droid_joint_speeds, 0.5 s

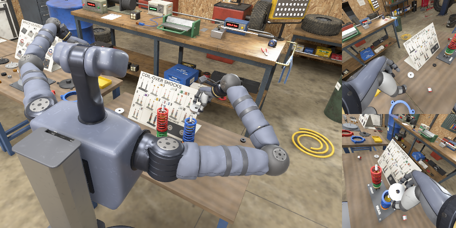R joints 79 65 -60 112 101 -70 20, 481 -194 1083, -19 28 -94, 84 55 0, 34, tips 15 13 124, 15 79 125, 6 45 62, -10 43 56, -22 42 51. L joints 102 57 -83 38 122 -94 -35, 581 482 1122, -20 -34 -92, -87 50 1, 28, tips 15 -17 124, 15 -77 125, 6 -43 74, -10 -40 66, -21 -39 59. Torso joints 672. Base. Camera -372 -400 1687, 75 29 -60, 39 -92 5

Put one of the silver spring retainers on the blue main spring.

[-0.02, 0.00, -0.01, 0.09, -0.05, 0.04, 0.09, 0.80, 0.000, 0.000, 0.000, 0.000, 0.000, 0.000, 0.000, 0.000, 0.000, 0.000, 0.000, 0.000, 0.000, 0.000, 0.000, 0.00, 0.00, 0.00, 0.00, 0.00, 0.00, 0.00, 0.70, 0.000, 0.000, 0.000, 0.000, 0.000, 0.000, 0.000, 0.000, 0.000, 0.000, 0.000, 0.000, 0.000, 0.000, 0.000, 0.000, 0.000, 0.000, 0.000]
